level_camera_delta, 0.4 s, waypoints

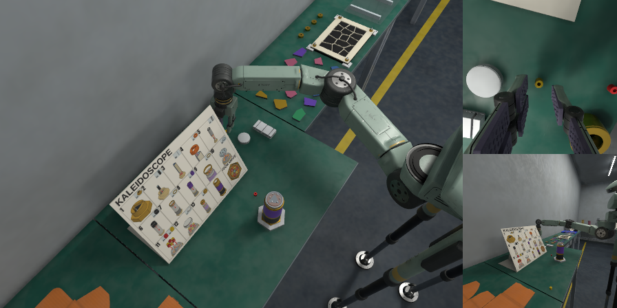R -51 1035 769, 0 100 0, -91 0 42, 28. Base. Camera 1088, -2 85 52, 100 3 0

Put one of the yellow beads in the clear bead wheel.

R501529501500500500500
